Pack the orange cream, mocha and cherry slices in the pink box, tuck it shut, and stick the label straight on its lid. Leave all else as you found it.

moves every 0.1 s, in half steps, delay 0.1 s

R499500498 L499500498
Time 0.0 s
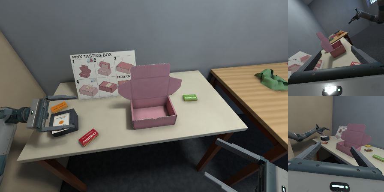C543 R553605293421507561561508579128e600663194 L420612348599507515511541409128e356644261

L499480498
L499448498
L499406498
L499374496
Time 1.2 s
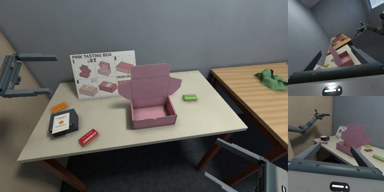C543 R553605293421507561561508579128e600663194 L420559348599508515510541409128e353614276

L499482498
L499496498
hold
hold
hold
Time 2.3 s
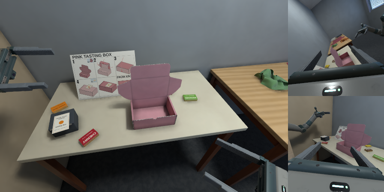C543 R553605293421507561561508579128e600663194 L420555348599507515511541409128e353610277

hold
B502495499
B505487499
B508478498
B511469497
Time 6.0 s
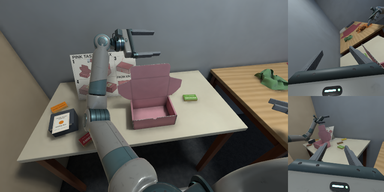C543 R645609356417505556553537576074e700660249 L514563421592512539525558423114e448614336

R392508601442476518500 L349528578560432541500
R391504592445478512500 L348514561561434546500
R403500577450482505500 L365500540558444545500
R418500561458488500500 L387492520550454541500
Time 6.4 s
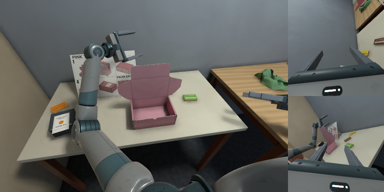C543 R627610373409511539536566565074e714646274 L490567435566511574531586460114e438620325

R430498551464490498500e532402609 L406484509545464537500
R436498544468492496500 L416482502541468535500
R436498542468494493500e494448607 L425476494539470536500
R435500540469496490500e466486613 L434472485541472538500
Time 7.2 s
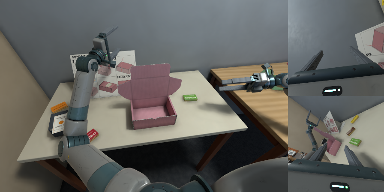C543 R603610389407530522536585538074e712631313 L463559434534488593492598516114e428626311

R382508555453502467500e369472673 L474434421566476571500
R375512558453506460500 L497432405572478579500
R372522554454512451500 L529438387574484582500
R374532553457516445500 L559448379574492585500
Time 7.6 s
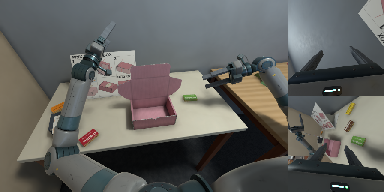C543 R583611399415551511552584514074e691630340 L459548421531466589450573546114e421626300

R377546551462520439500 L581466371571498585500e406358378
R382558550469522434500 L595488366565504584500e421346389
R408554539479520444500 L584508389548508566500
R447534522 L555512428528508541500
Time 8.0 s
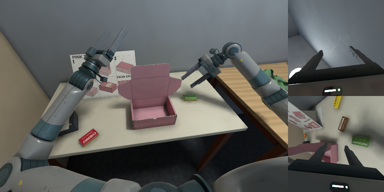C543 R562619408439579503578561490074e666614363 L472542400550452572425518564114e408609282

hold
R501506502 L515502490
hold
hold
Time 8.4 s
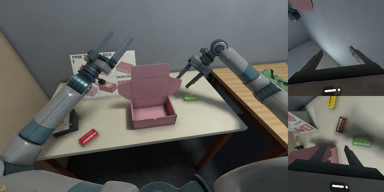C543 R558622410447585503584553485074e655608368 L477543394557453567425503567114e404601275

hold
hold
R502502496500500500500 L505500497
L508500497
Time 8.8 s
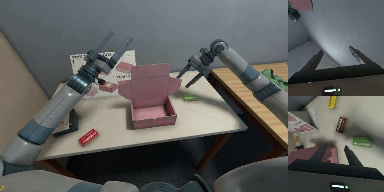C543 R557622410447585503584553485074e655608368 L477543394558453567426504567114e404600275

hold
hold
hold
R474534518499506474500 L541518457515506526500
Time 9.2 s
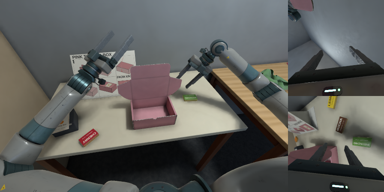C543 R557622410447585503584553485074e655608368 L477543394558453567426504567114e404601275

R446568542498514448500 L577540418531512552500
R433588566504518429500 L598564388541518569500
R444586578513520423500 L598588381540522575500
R472562583522518429500 L592604383536526577500
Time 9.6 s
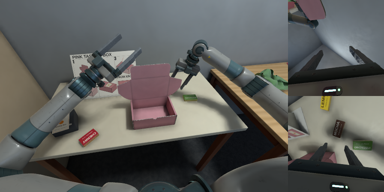C543 R551631416467594504592533479074e639602373 L487548384570458558431479569114e403595271

R494534579526514443500 L587618386534528577500
R508512558521508464500 L571632392528528576500
L556644398524528576500
R505500511 L534654406517528578500
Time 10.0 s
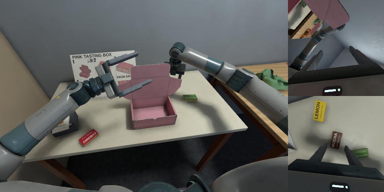C543 R547639429504599516596501473074e616592374 L502569364592487538463437568114e401589264

L515660412514528580500
L490664422511526580500
L468664430510524581500
L446662440505520581500
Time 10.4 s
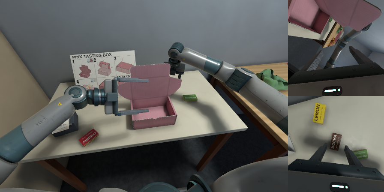C543 R547639430505598518596500473074e615591374 L503595349593527524506423564114e401587259

L425654447502516584500
L403644458499510583500
L386632465498506584500
L367616473496500583500
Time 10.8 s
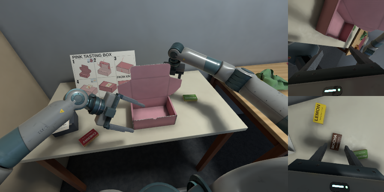C543 R547639430505598518596500473074e615591374 L490621341573566517545435561114e400585255

L352598479496496583500
L337576486496490583500
L329556489498484582500
L323532491500480580500
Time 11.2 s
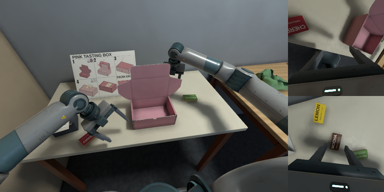C543 R547639430505598518596500473074e615591374 L465637338534592517568463563114e400585253

L326514491501476579500
L345496490502476569500
L375486492503478557500
L421486494503486537500
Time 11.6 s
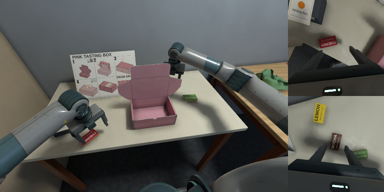C543 R547639430505598518596500473074e615591374 L437640336491598519569492572114e400584251

L462492495501492519500
hold
hold
hold
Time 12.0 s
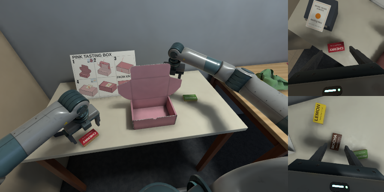C543 R547639430505598518596500473074e615591374 L429638336478596519565500576114e400584250

hold
hold
R503518501500502500500 L498518501
R503536505500504500500 L495536503
R504558509500508500500 L492558506
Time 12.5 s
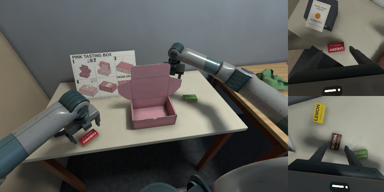C543 R547640430505598518596500472074e615591374 L429640336478596519565500576114e400584251

R505568514500508500500 L488570508501498502500
R505568514502508499500 L490570507
R504560509502506499500 L492558506
R503538505 L495538503
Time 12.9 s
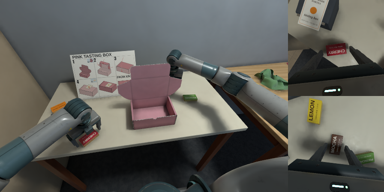C543 R548650432506598518595500469074e614597373 L427649337478596519565500576114e400586251

R504520502501502502500
hold
hold
hold
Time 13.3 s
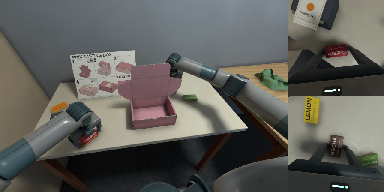C543 R548655433507598518594500467074e613599373 L426654338478596519565500576114e400586251

hold
R501500497500500500471 L502500499500500500472
hold
hold
hold
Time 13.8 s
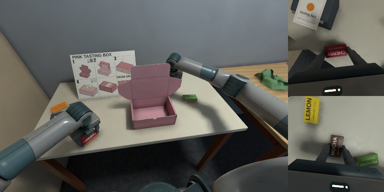C543 R548655433507598518594500467049e613599373 L426654338478596519565500576089e400586251

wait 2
R503488498 L503488498
R503470498 L503468498
R513442491503494501500 L522446507500504500500
R530420477503484501500 L556432525500514500500
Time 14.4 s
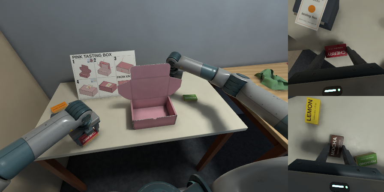C543 R548652433507598518594500467049e613598373 L426651338478596519565500576089e400586251

R550404460504472499500 L592430541500526500500
R569400445504462499500e609440507 L618434555500534500500
R579406431506456498500e625438501 L630440558500536500500
R583416416506452498500 L634444560500538500500
